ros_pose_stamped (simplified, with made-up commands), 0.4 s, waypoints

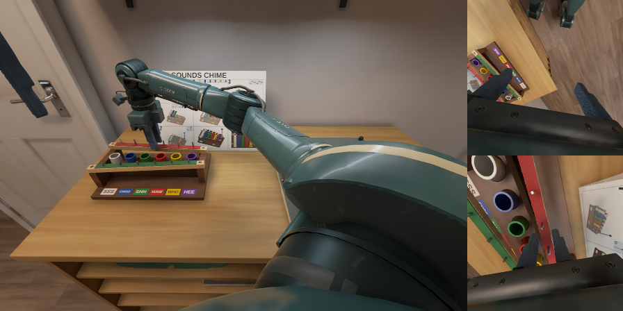R 601 -263 108, 0 -1 -100, 61 -80 0, 25. L 352 -2 369, 0 0 -100, 0 100 0, 110. Base. Head -48 38. Camera 87 -64 442, 52 -59 -62, -75 -67 0
right_pose: {position: {x: 0.6013, y: -0.2630, z: 0.1084}, orientation: {x: 0.947, y: 0.320, z: -0.002, w: 0.002}}
right_gripper: {position: 0.0253}
left_pose: {position: {x: 0.3525, y: -0.0018, z: 0.3693}, orientation: {x: 0.000, y: 1.000, z: 0.000, w: 0.000}}
left_gripper: {position: 0.1100}
base: {forward: 0.0000, left: 0.0000, turn_left: 0.000}
head: {pan: -0.842, tilt: 0.670}

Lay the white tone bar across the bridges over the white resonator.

right_pose: {position: {x: 0.6015, y: -0.2632, z: 0.1560}, orientation: {x: 0.947, y: 0.320, z: -0.002, w: 0.002}}
left_pose: {position: {x: 0.3527, y: -0.0015, z: 0.3693}, orientation: {x: 0.000, y: 1.000, z: 0.000, w: 0.000}}
head: {pan: -0.840, tilt: 0.669}
